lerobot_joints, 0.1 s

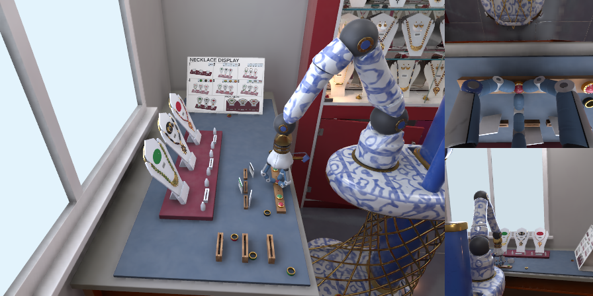R joints -23 30 -18 128 23 24 -73, 411 44 887, 0 0 -100, 51 86 0, 16, tips 0 -16 133, 14 8 133, -14 8 133. Torso joints 585. Base. Camera 563 904 1602, 5 -83 -55, -100 -6 -1
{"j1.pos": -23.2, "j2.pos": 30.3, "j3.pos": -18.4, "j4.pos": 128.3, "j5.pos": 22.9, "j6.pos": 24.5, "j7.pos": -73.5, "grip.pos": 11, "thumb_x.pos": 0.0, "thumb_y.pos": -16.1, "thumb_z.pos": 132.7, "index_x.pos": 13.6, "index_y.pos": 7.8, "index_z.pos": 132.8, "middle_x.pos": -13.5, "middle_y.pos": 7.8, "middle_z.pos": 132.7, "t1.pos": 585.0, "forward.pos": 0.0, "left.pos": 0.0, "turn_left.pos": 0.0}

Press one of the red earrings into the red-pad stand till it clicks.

{"j1.pos": -24.3, "j2.pos": 28.1, "j3.pos": -20.0, "j4.pos": 128.0, "j5.pos": 21.2, "j6.pos": 26.9, "j7.pos": -72.2, "grip.pos": 0, "thumb_x.pos": 0.0, "thumb_y.pos": -9.2, "thumb_z.pos": 128.5, "index_x.pos": 4.6, "index_y.pos": 1.9, "index_z.pos": 126.7, "middle_x.pos": -4.5, "middle_y.pos": 2.8, "middle_z.pos": 126.6, "t1.pos": 585.0, "forward.pos": 0.0, "left.pos": 0.0, "turn_left.pos": 0.0}
